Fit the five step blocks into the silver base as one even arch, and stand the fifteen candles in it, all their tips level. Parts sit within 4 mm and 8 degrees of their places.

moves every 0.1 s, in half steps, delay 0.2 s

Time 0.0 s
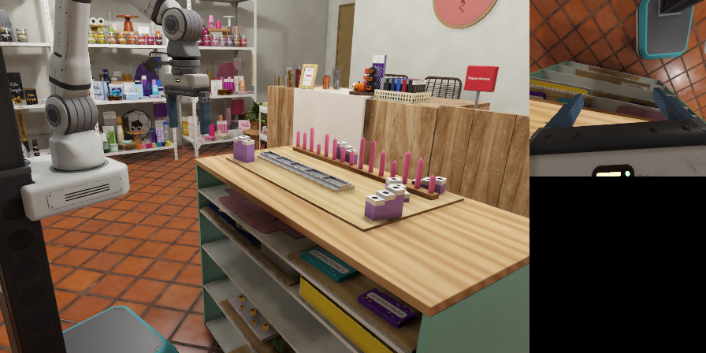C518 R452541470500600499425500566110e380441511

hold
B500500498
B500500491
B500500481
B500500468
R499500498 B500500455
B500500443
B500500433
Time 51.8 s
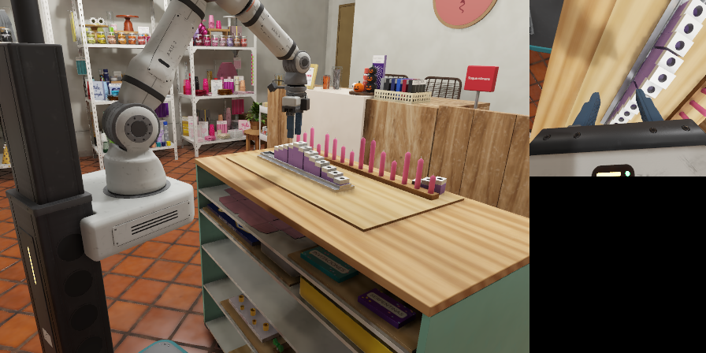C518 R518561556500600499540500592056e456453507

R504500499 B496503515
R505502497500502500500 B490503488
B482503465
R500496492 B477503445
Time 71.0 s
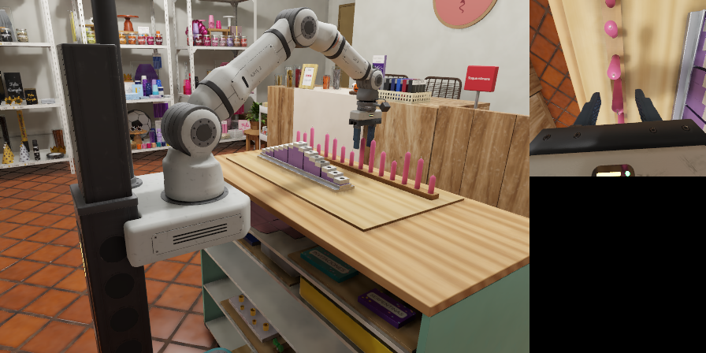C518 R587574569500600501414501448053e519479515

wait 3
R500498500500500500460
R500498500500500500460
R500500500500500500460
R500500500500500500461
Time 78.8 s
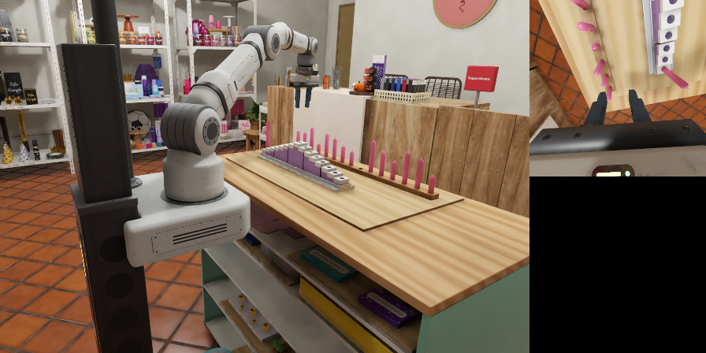C518 R541548629497600509407501462034e498491542

R513604506501510498500
R504594501502508499500
R499574498
R500548500
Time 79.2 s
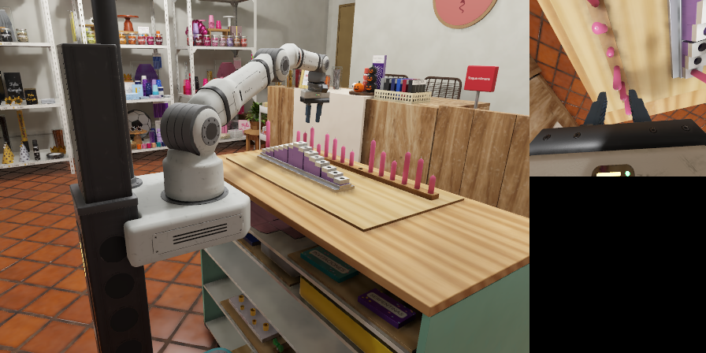C518 R550565631497599510405500469034e504504546

R500522500
hold
hold
hold
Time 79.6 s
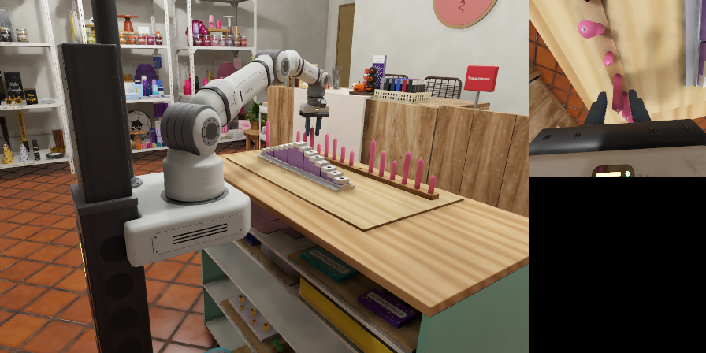C518 R550576631498599511404501471034e504504546

R500500500500500500476
hold
hold
hold
hold
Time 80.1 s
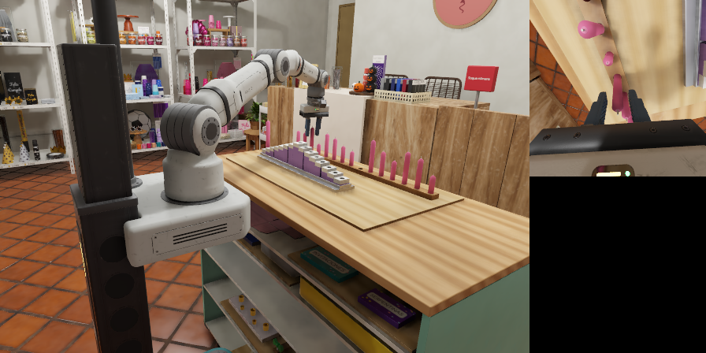C518 R550576631498599511404501471029e504504546

hold
R500496500
R500490500498500499494
R500476500
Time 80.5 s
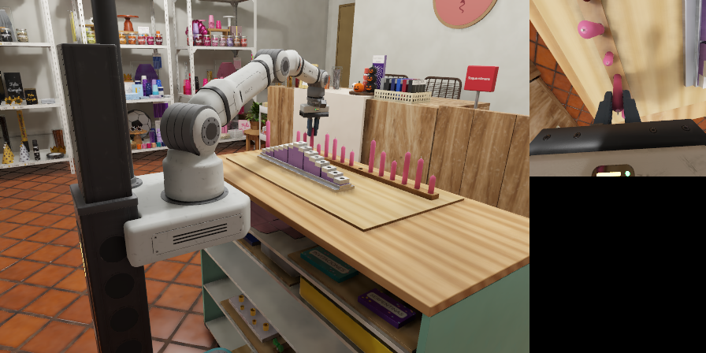C518 R550576631498599511404501471015e504504546

R498456499
R489434495
R472416488
R452416480
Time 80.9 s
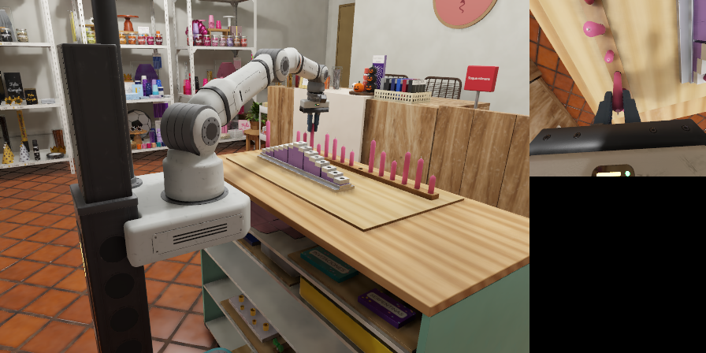C518 R549568631498599510404501471015e503502545

R433426473
R420440467
R415450464
R411456463
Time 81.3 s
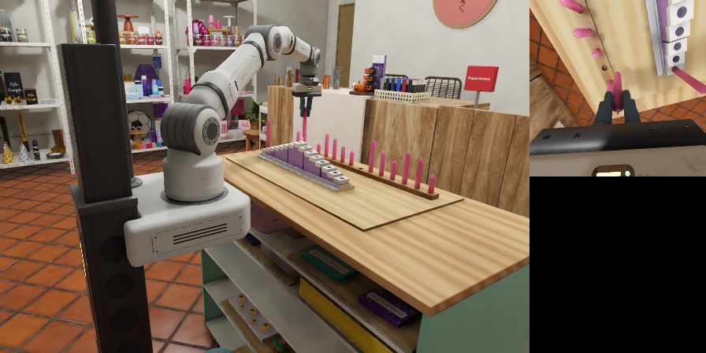C518 R539554627498599510404501471015e497488541

R411458463
R411472463
R415502464
R428538469499500502500
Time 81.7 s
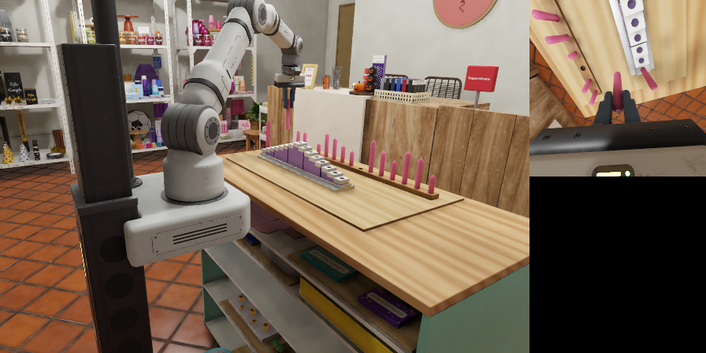C518 R518545618498599510404501471015e484466529

R452568480
R476578489
R491568495
R496544499
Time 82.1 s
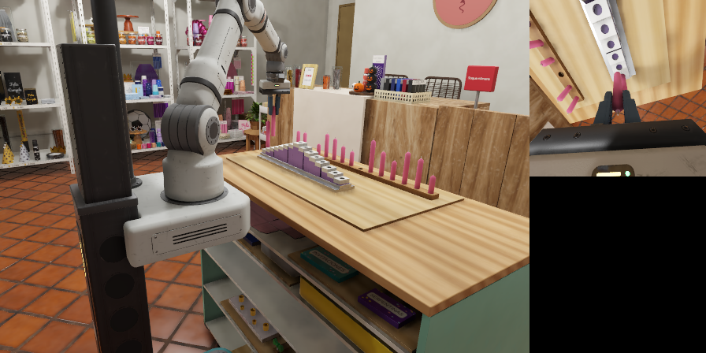C518 R508554614498599510404501471015e479462526

R500520500
hold
hold
hold
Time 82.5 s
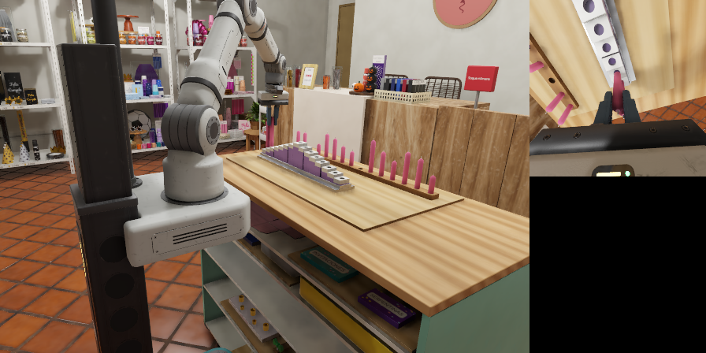C518 R507562613497599510404500470015e479465529

R500500500
R500506500
R500510500500498500500
R500512500500486500500
R499510498500474500500
R499510498500468500500
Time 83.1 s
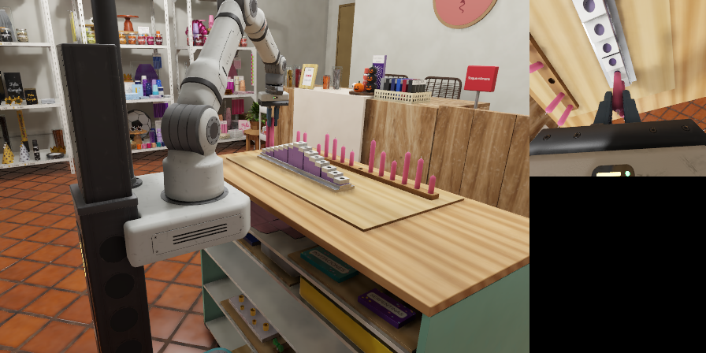C518 R507564613497599510405501470015e480465529

R498510499500468500500
R500510500500480500500
R500512500500492500500
R500510500
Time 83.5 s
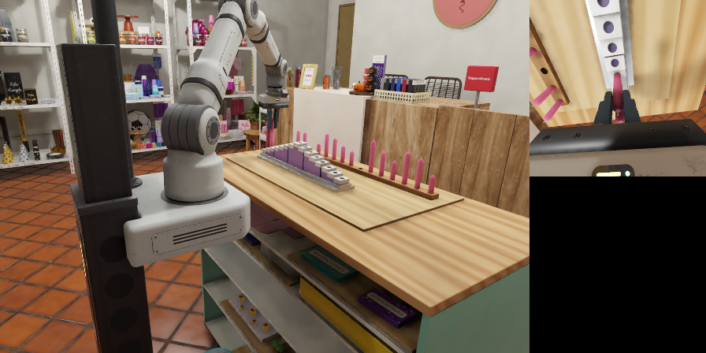C518 R507566613495599509413501451015e480466530

R500506500
R500502500
hold
hold
